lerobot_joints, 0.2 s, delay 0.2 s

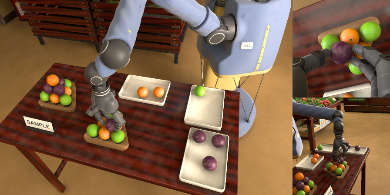R joints -15 135 -10 78 -70 47 -135, 607 -850 111, 0 0 -100, -71 -70 0, 45, tips 0 -35 176, 15 33 178, -15 32 178. Torso joints 338. Base. Camera 1162 -739 833, -68 5 -73, 13 99 -6
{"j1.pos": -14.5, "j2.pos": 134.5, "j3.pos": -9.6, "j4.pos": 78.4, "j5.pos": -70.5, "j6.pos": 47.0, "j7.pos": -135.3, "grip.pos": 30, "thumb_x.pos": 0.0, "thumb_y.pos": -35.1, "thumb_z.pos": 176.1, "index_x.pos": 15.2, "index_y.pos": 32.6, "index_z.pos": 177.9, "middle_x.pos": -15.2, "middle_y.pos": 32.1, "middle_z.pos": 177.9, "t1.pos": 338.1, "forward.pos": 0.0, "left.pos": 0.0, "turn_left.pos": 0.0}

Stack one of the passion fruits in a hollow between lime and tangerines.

{"j1.pos": -14.5, "j2.pos": 134.5, "j3.pos": -9.6, "j4.pos": 78.4, "j5.pos": -70.4, "j6.pos": 47.0, "j7.pos": -135.2, "grip.pos": 31, "thumb_x.pos": 0.0, "thumb_y.pos": -36.8, "thumb_z.pos": 176.2, "index_x.pos": 15.2, "index_y.pos": 34.2, "index_z.pos": 177.9, "middle_x.pos": -15.2, "middle_y.pos": 33.6, "middle_z.pos": 177.9, "t1.pos": 338.1, "forward.pos": 0.0, "left.pos": 0.1, "turn_left.pos": 0.0}
